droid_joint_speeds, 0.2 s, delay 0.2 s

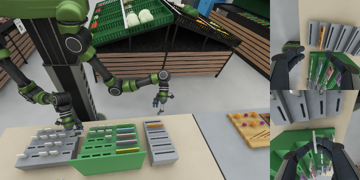R joints -58 6 113 -31 -81 -122, 382 176 970, 11 26 -96, -99 1 -11, 1, tips 0 -9 145, 12 9 147, -12 9 147. L joints 80 24 96 54 -107 129, 279 682 1017, 17 -17 -97, 99 5 17, 56, tips 0 37 145, 12 -36 147, -12 -35 146. Torso joints 671. Base. Camera 763 442 1730, -68 11 -72, 10 99 5

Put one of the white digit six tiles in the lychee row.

[-0.03, 0.50, -0.67, 0.07, 0.08, 0.09, 1.00, 0.000, 0.000, 0.000, 0.000, 0.000, 0.000, 0.000, 0.000, 0.000, 0.00, 0.00, 0.00, 0.00, 0.00, 0.00, 0.56, 0.000, 0.000, 0.000, 0.000, 0.000, 0.000, 0.000, 0.000, 0.000, 0.000, 0.000, 0.000, 0.00]
